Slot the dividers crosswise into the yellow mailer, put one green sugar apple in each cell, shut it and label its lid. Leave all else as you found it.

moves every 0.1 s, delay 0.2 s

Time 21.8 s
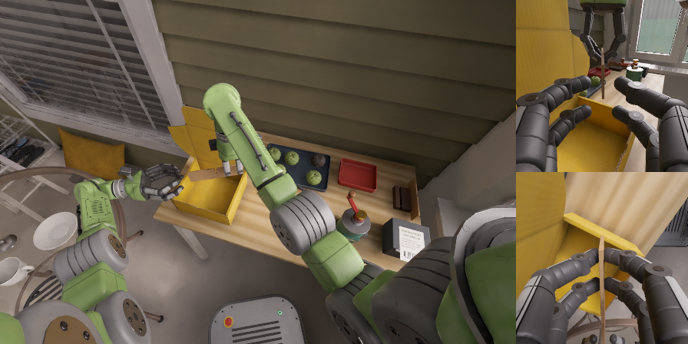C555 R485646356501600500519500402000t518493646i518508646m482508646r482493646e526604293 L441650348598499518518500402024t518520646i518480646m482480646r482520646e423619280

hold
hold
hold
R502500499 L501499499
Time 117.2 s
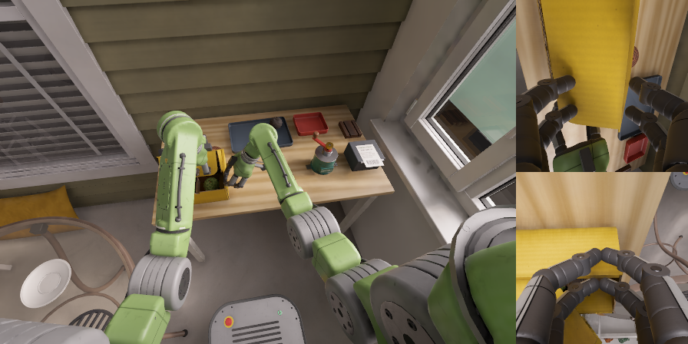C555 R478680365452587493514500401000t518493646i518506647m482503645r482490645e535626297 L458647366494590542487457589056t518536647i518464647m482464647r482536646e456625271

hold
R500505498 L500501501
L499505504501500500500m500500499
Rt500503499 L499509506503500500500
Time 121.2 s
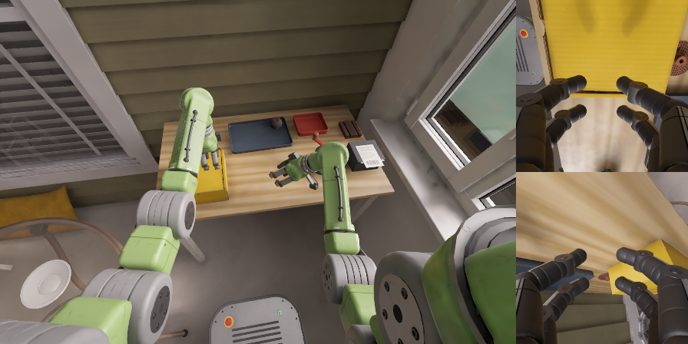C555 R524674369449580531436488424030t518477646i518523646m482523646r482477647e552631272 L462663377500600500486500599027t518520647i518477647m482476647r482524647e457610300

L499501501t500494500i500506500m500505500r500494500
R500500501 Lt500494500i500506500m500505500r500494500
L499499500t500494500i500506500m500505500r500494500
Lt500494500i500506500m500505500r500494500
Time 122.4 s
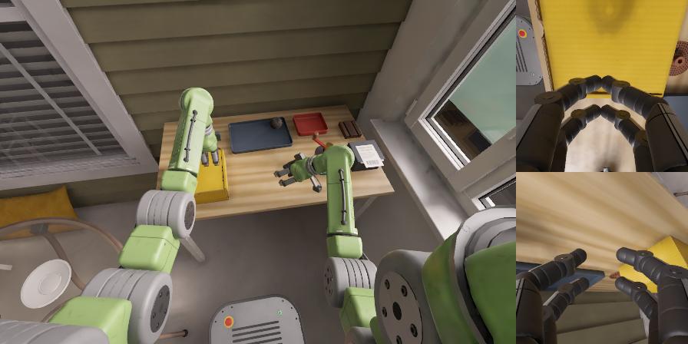C555 R532674370452580537424484437030t518477646i518523646m482523646r482477647e553631269 L462663377500600500486500599000t518506648i518493648m482493648r482506647e457610301

R532502502498520505500 Lt500495498i500508497m500505498r500494498
R533502502498519506500
R533502502499518507500
R533503501499518509500 Li500507497
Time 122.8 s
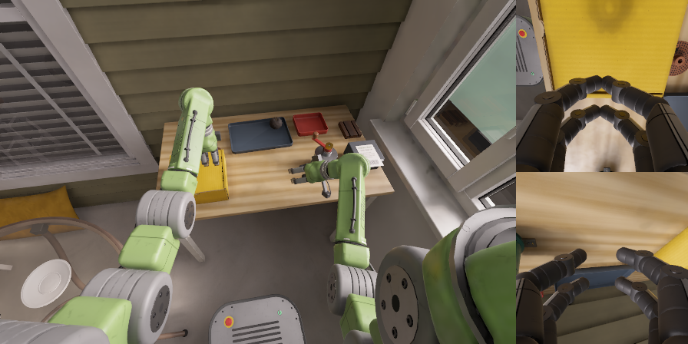C555 R545675371459578548411477460030t518477646i518523646m482523646r482477647e554632266 L462663378500600500486500599000t518506647i518494647m482492646r482505647e457610301

R533502501499518510500 Lt500496498
R533502501500518510500 Lm500505498
R533502502501517511500
R532503501501516512500 Li500506497
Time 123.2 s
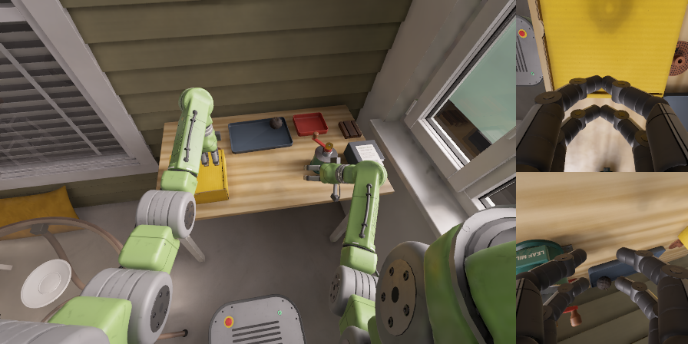C555 R559676372462573557408464484030t518477646i518523646m482523646r482477647e555633265 L462663378500600500486500599000t518506647i518494647m482492646r482504647e457610301

R532502502501515513500
R532502502501515514500 Lt500496498
R532502501502514514500
R532502501502514514500 Lt500497498
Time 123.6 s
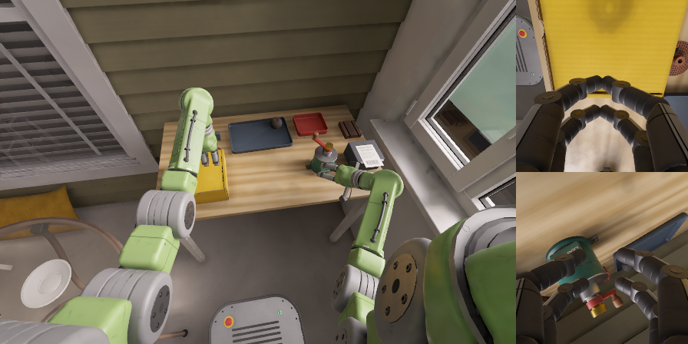C555 R573678374463566566414448503030t518477646i518523646m482523646r482477647e558633266 L462663378500600500486500599000t518506647i518493647m482492646r482504647e457610301

R531502501502514514500 Lm500504498
R531501502502514514500 Li500505497
R531502501502514513500 Lr500496498
R531502501502515514500 Lt500497498i500505498
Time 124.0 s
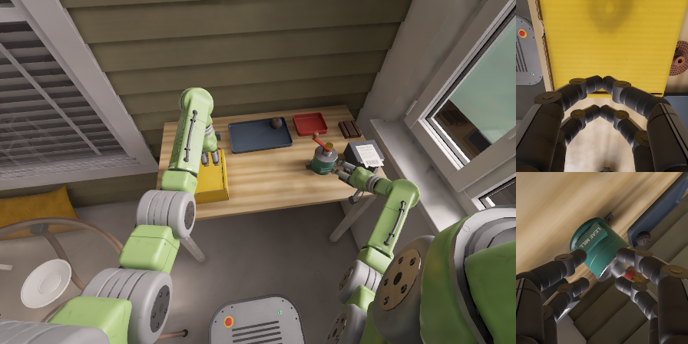C555 R588679375465555576431430519030t518477646i518523646m482523646r482477647e562634268 L462663378500600500486500599000t518506647i518494647m482492646r482504647e457610301

R530503501502515514500
R531502502502514514500 Li500505498
R531502502502514514500 Lr500496498
R531502501502514514500
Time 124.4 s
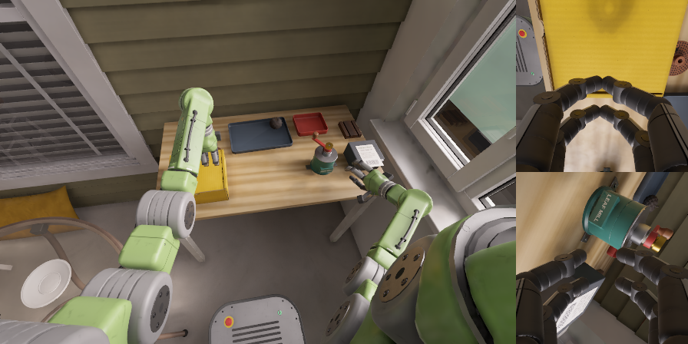C555 R599680376470547583449419528030t518477646i518523646m482523646r482477647e566634270 L462663378500600500486500599000t518506646i518494647m482492646r482504647e457610301

R530502501502514514500
R530501501502514514500
R530501502501515514500 Li500504498
R531501502501515514500 Lm500504498
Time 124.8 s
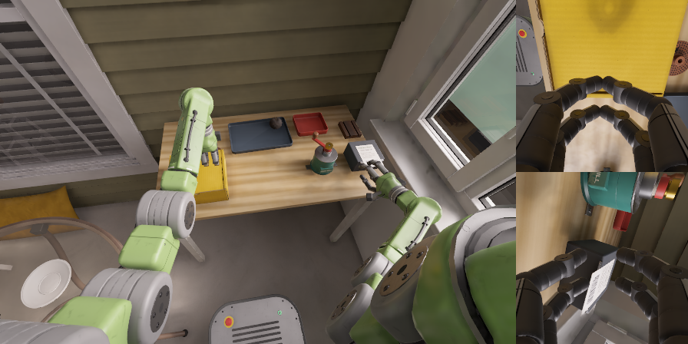C555 R614681377479538590476409533030t518477646i518523646m482523646r482477647e572634272 L462663378500600500486500599000t518506646i518494647m482492646r482504646e457610301

R524501501501511511500 Lt500497499
R512500499501506505500 Lt500498499
R502499499
hold
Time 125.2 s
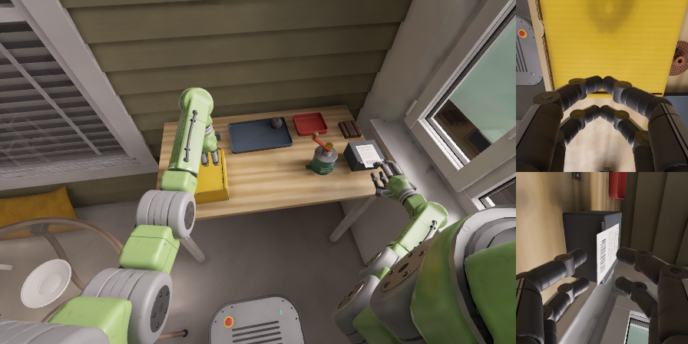C555 R624681378486535593495406534030t518477646i518523646m482523646r482477647e575634274 L462663378500600500486500599000t518506646i518494646m482492646r482504646e457610301

Lr500497498
hold
hold
R499498499 L499499498
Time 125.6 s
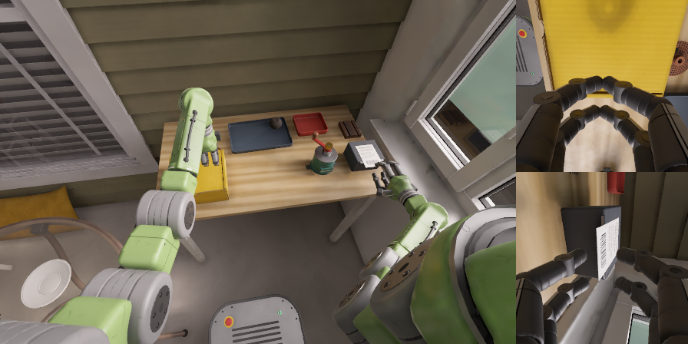C555 R624681378488534593495406534030t518477646i518523646m482523646r482477647e575634274 L462663378500600500486500599000t518507646i518494646m482492646r482505646e457610301

hold
hold
R498498499
hold
R499499500t500501501i500498500m500498500r500503500
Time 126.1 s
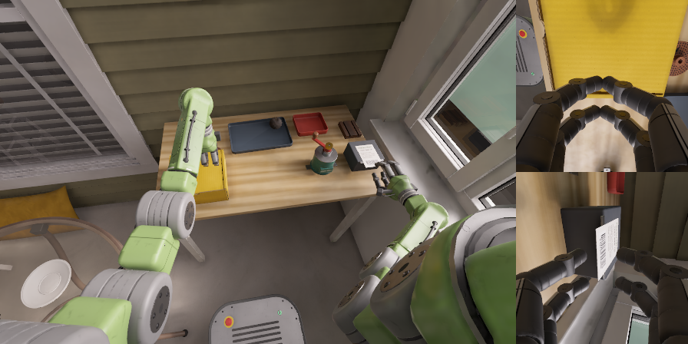C555 R624681378488535593495406534030t518477646i518523646m482523646r482477647e575634274 L462663377500600500486500599000t518507646i518494646m482492646r482505646e457610301

R499503507t500504501i500495500m500495500r500505500
R497506515r500505500 Lm500503498
R497507520t500505500i500495500m500496500r500504500
R497507519t500504499i500495499m500496499r500505499 Lm500503499
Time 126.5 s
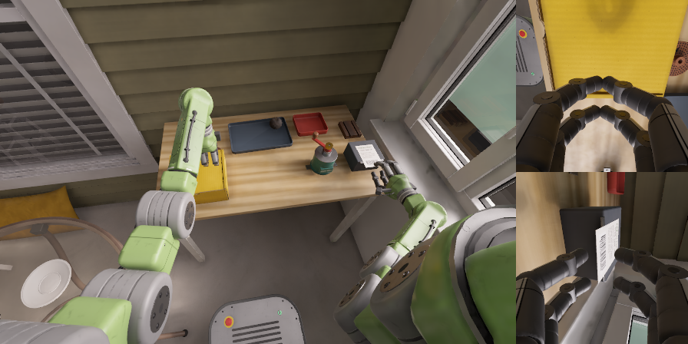C555 R623682382487534593495406534024t518480647i518520646m482519646r482481647e576633276 L462663377500600500486500599000t518507646i518494646m482492646r482505646e457610301

R498504512t500502500i500498500m500499500r500502500
R498501504t500503499i500497499m500497499r500504499
Rt500501500i500501500m500500501r500499500
Rt500502500i500499500m500499500r500502500
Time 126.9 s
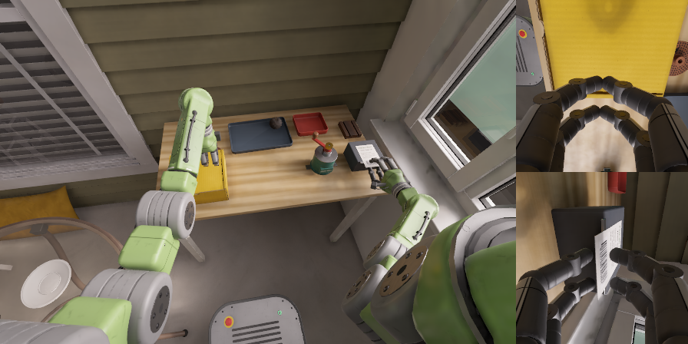C555 R622685387487534593495406534016t518484646i518516646m482516646r482485646e578633280 L462663377500600500486500599000t518507646i518494646m482491646r482505646e456610300

Rt500504501i500497501m500496501r500504501
Rt500504500
Rt500505500i500496500m500495500r500505500
Rt500505500i500495500m500494500r500506500
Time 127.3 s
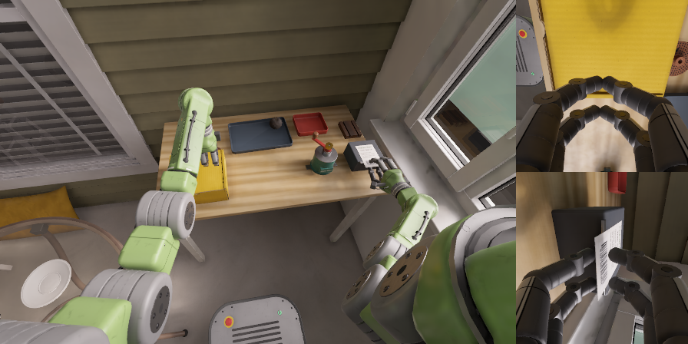C555 R622685387488534593495406534010t518488647i518514647m482513647r482488647e578633280 L462663377500600500486500599000t518507646i518494646m482491646r482505646e457610301

Rt500505500i500495500m500494500r500506500
Rt500505500i500495500m500494500r500505500
Ri500495500m500499500
Rt500503498i500495498m500494497r500505497
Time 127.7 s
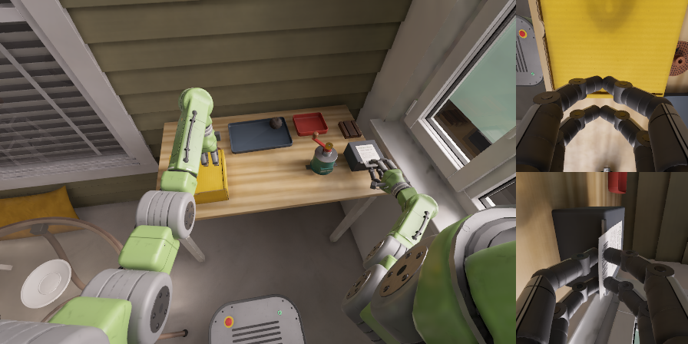C555 R622685387488534593495406534000t518493647i518509647m482508648r482493647e578633280 L462663377500600500486500599000t518507646i518494646m482491646r482505646e457610301

Rt500506496i500491495m500489494r500510494 Li500503499
R499498500i500490494m500488494r500511494
R499489502498501500500t500506497i500491495m500489495 Li500503498
R498479504496501500500i500491496m500490496r500510496
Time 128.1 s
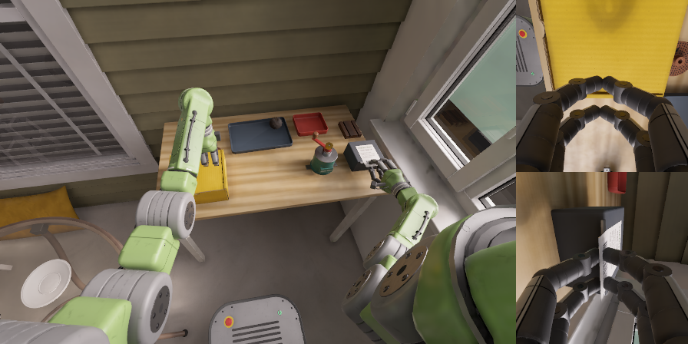C555 R622684387488534593495406534000t518494646i518508646m482507647r482494646e578633280 L462663377500600500486500599000t518507646i518494646m482491646r482505646e457610301

R498473507495500499500
R498472509495499499500
R498472511495500499500
R498471512495500499500
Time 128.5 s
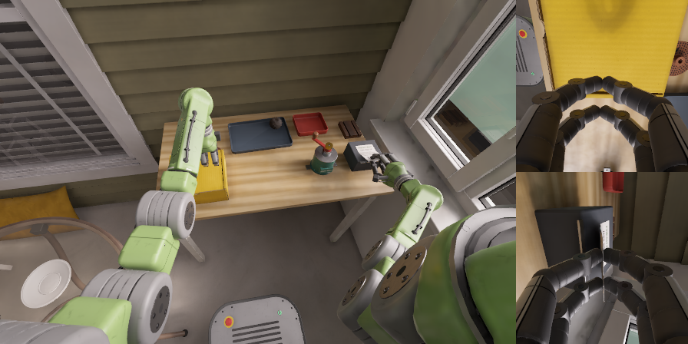C555 R622676390488540591495409540000t518495646i518507646m482507647r482495646e577630280 L462663377500600500486500599000t518506646i518493646m482491646r482505646e457610301

R498469512496500499500
R497468511496500500500
R498465506495500500500
R495462504496500499500 L496499497
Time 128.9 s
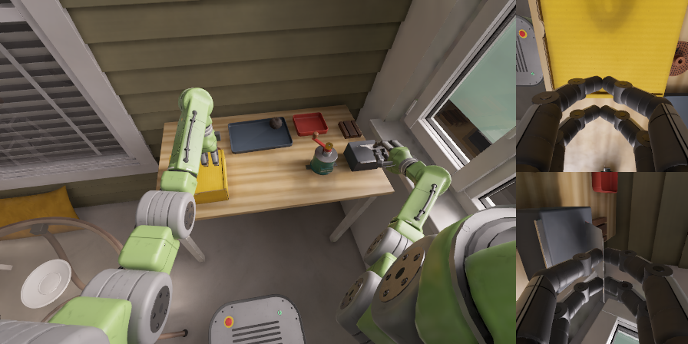C555 R621664395489546588494411546000t518495646i518507646m482507647r482495646e577625283 L462663377500600500486500599000t518506646i518493646m482491646r482505646e457610300

R477469507497500499500 L481498492
R457479512499501500500 L463498487m500504499
R445484515500502500500 L453499484500499500500i500504499
R444484516501502500500 L451499483
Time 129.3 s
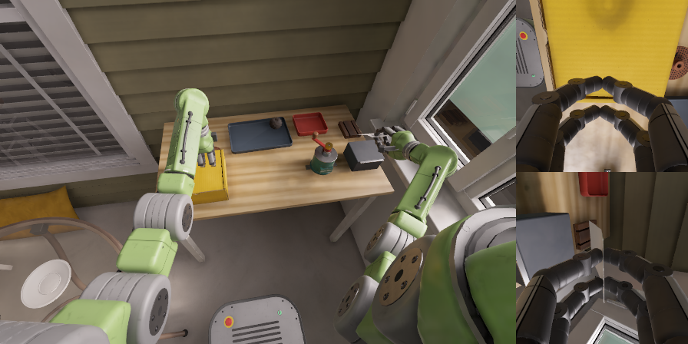C555 R613653399490551586494414550000t518495646i518507646m482507647r482495646e572622283 L454663375500600500486500599000t518506646i518493646m482492646r482505646e453612298

R445484516 L452499484500499500500
R445486515500502500500 L454499484
R444488513 L454498484500499500500
R443489509501501501500 L454498484
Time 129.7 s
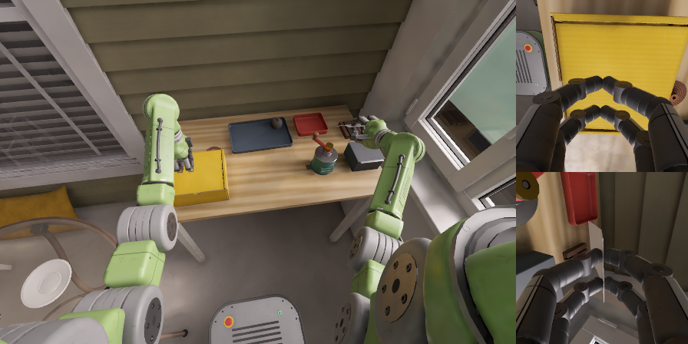C555 R591646406493550586495414550000t518495646i518507646m482507647r482495646e564622282 L436663369500600500485500599000t518506646i518494646m482492646r482505646e446615293

R443491504501501501500 L453498484
R442493500 L456498485500499501500
R441497496500501500500 L472499489
R442499492
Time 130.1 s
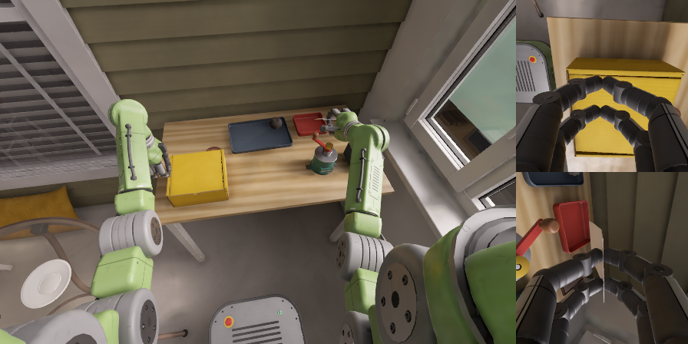C555 R568643409494550586497413550000t518495646i518507646m482507647r482495646e556621279 L417662363500600500484500599000t518506646i518494646m482492646r482505646e438615290

R444502488m500489495 L500499499
R445503485
R445504483 L501499499
R444504482500500500500
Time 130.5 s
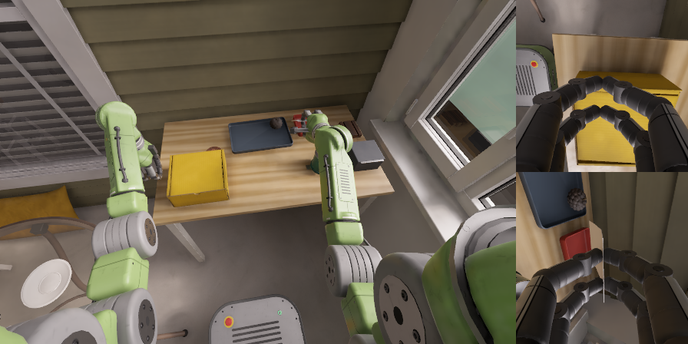C555 R544644405495550586497413550000t518495646i518507646m482507647r482495646e550622274 L414662362500600500484500599000t518506646i518494646m482492646r482505646e437616290

R445504481
R446505480
R447507477
R448508474
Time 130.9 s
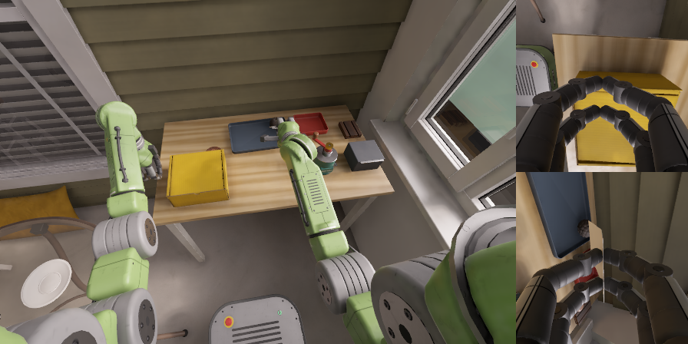C555 R519646396495550586497413550000t518495646i518507646m482507647r482495646e546623270 L414662362500600500484500599000t518506646i518494646m482492646r482505646e437616290

R451508470
R453508468500499500500
R454510466500498500500
R454509465
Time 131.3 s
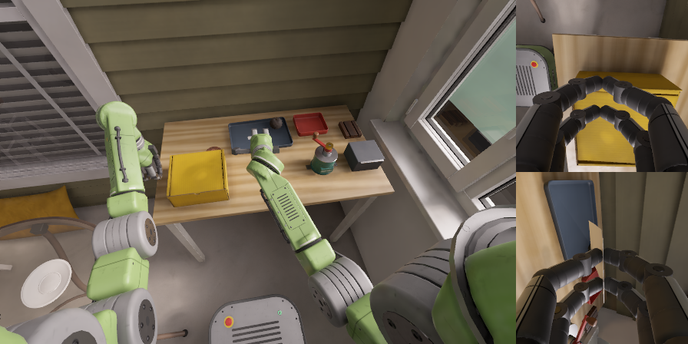C555 R501649386495550586497413550000t518495646i518507646m482507647r482495646e544625266 L414662362500600500484500599000t518506646i518494646m482492646r482505646e437616290

R455509464500498501500
R456508464500498501500
R456506464499496500500
R456505462499495500500
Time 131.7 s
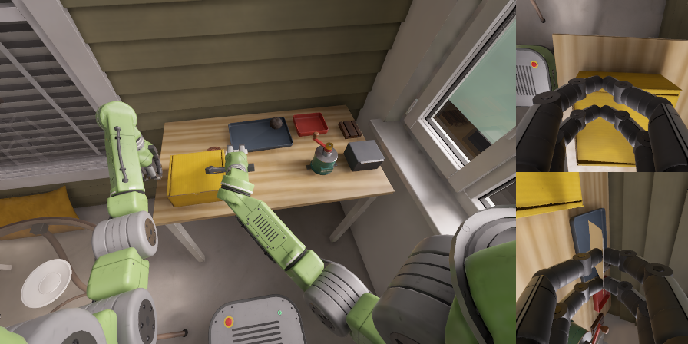C555 R482653372493550587496413549000t518495646i518507646m482507647r482495646e541626263 L414662362500600500484500599000t518506646i518494646m482492646r482505646e437616290

R457504462500494500500
R460503464500495500500
R475501477500496500500
R491500491
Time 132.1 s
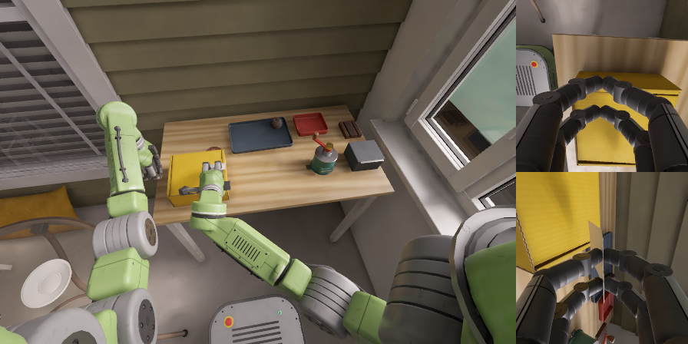C555 R462655355487550586492413549000t518495646i518507646m482507647r482495646e537627262 L414662362500600500484500599000t518506646i518494646m482492646r482505646e437616290

hold
R502499500
Lm500503498
R501499499
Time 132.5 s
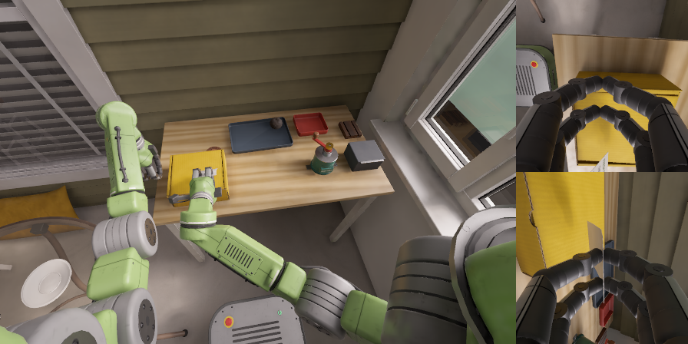C555 R461655355486550585491413549000t518495646i518507646m482507647r482495646e537627262 L414662362500600500484500599000t518506646i518494646m482492646r482505646e437616290

R502499499 L501499499
R502500499 L502499499m500503499
R502500499
hold
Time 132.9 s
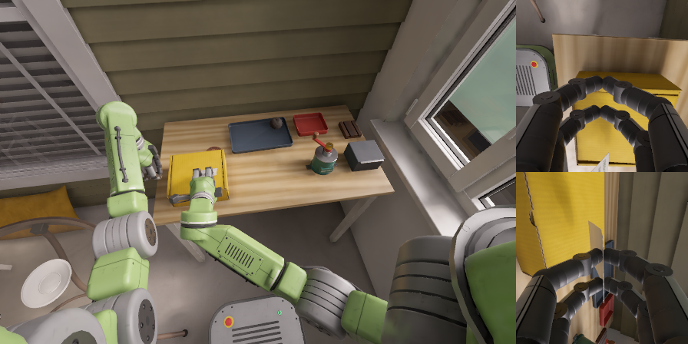C555 R462655355486550585491413549000t518495646i518507646m482507647r482495646e537627262 L415662362500600500484500599000t518506646i518494646m482492646r482505646e438616290

hold
R501497499 L501497499
R501492499e499492501 L501491499e499491502
R501484499e499484501 L501483499e499483502
R501476499e499478501 L501476499e499477502
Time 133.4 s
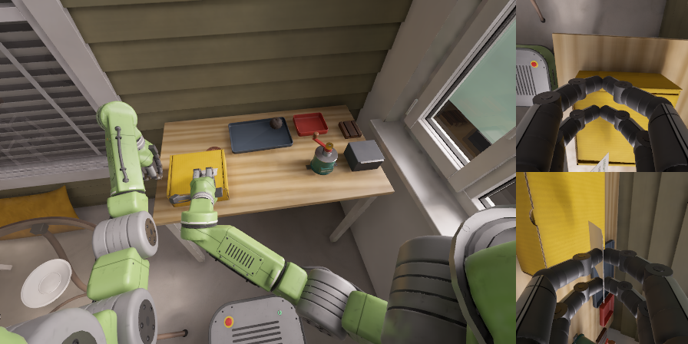C555 R462655355486550585491413549000t518495646i518507646m482507647r482495646e537626262 L415662362500600500484500599000t518506646i518494646m482491646r482505646e438615290

R501472499e499477501 L501472499e499475502
R501472499e499476501 L501472499m500504499e499475502
R501475499e499476501 L501474499e499475502
R501476499e499476501 L501476499e500476501
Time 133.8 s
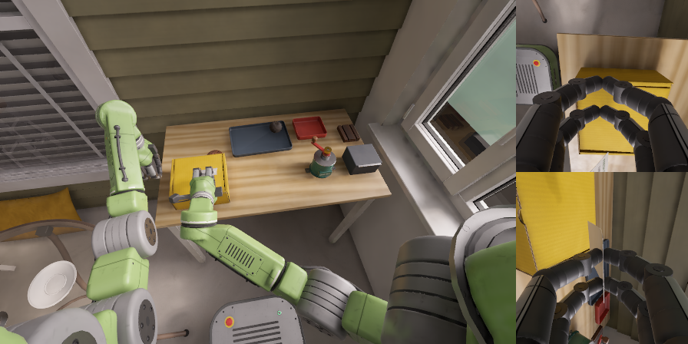C555 R462653355486550585491413549000t518495646i518507646m482507647r482495646e537625262 L415661362500600500484500599000t518506646i518494646m482491646r482505646e437614290

R501476499e499476501 L501476499e500475501
R501475499e499476501 L501475499e500475501
R501479499e499477501 L501478499e500478501
R501485499e499480501 L501484499e500482501
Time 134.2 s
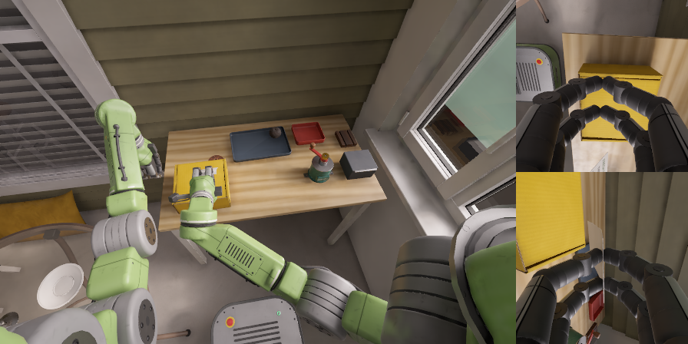C555 R462653354486550585491413549000t518495646i518507646m482507647r482495646e537626262 L415661362500600500484500599000t518506646i518494646m482492646r482505646e438613290

hold
hold
hold
L501498499500500500500
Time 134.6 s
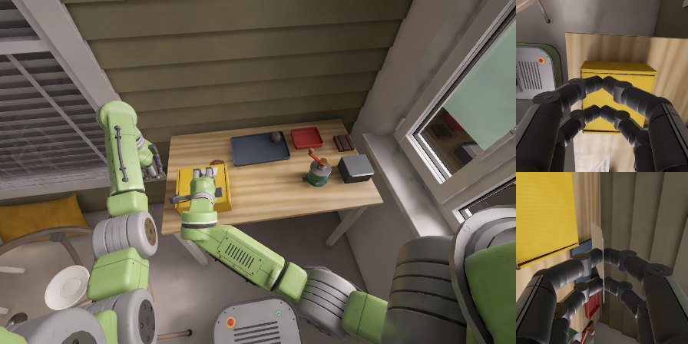C555 R462655355486550585491413549000t518495646i518507646m482507647r482495646e537627262 L415662362500600500484500599000t518506646i518494646m482492646r482505646e438615290

hold
B501501500
B508507498
Rt500504499i500492497m500488495 B521516496
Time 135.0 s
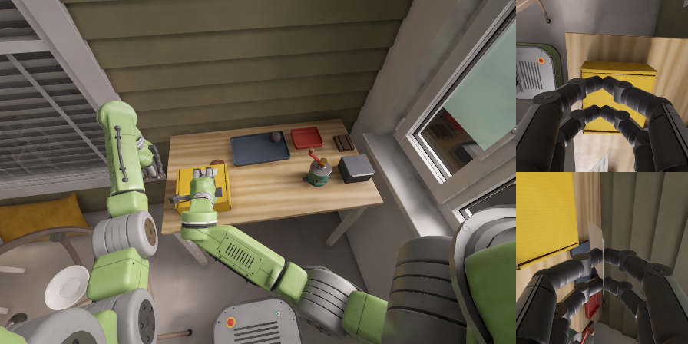C555 R462655354486550585491413549000t518495646i518507646m482507647r482495646e537627262 L415662362500600500484500599000t518506646i518494646m482492646r482505646e438615290

B534525494
B541531493
B541531493
B534526494
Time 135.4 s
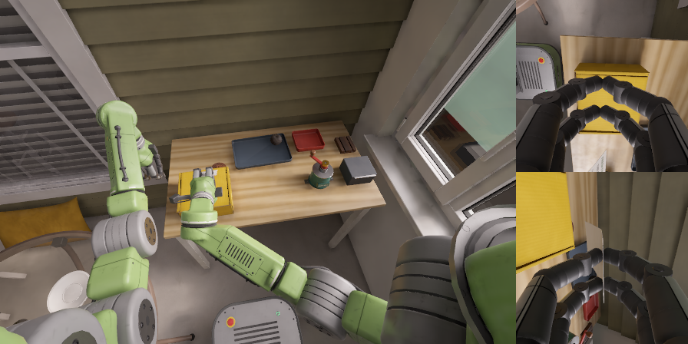C555 R461654356485549586492413549000t518495646i518507646m482507647r482495646e533627267 L414661364499600501484499599000t518506646i518494646m482492646r482505646e433615295

B522517496
hold
hold
hold
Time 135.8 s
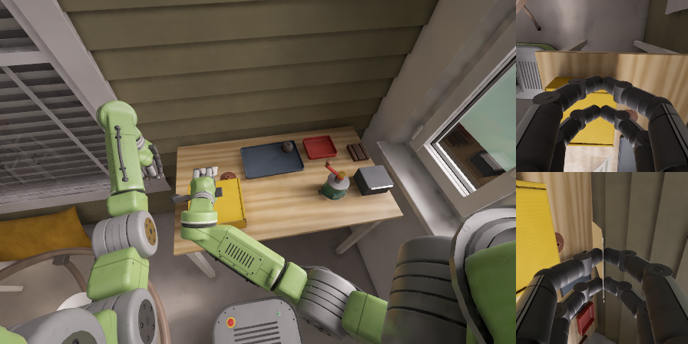C556 R464656353486551585491414550000t518495646i518507646m482507647r482495646e542626257 L417664360501600499484501599000t518506646i518494646m482492646r482505646e442615285

Li500503498
hold
Lt500498499
hold
